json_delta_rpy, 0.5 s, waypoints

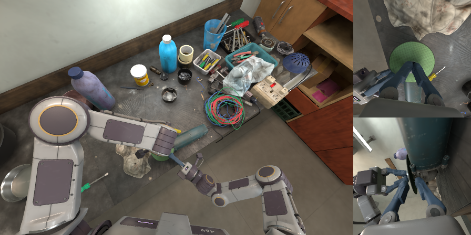R 268 32 69, 53 85 4, 2 3 -100, 13. L 294 81 96, -4 14 -99, 96 28 0, 0. Base. Camera 215 6 690, 36 4 -93, 11 -99 0

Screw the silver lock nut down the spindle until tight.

{"right": {"position": {"x": 0.3, "y": 0.6, "z": 0.0}}, "left": {"position": {"x": 3.1, "y": 1.3, "z": -1.0}, "rotation": {"roll": 0.2, "pitch": 0.0, "yaw": 0.1}}, "base": {"forward": 0.1, "left": -0.1, "turn_left": 0.0}}
